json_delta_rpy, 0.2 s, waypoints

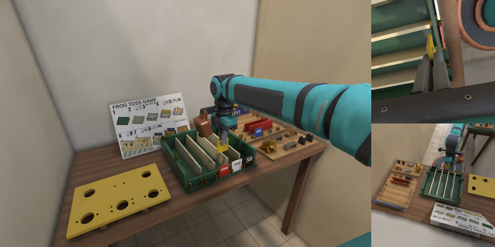R 416 -42 978, 0 -1 -100, -100 2 0, 4. Base. Camera -72 333 1354, 83 -36 -43, -43 -90 -6

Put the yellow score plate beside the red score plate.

{"arm": {"position": {"x": -19.5, "y": 68.0, "z": -48.5}, "rotation": {"roll": 0.6, "pitch": -0.1, "yaw": 0.1}, "grip": 0.00}, "base": {"forward": 0.8, "left": -0.7, "turn_left": 0.0}}
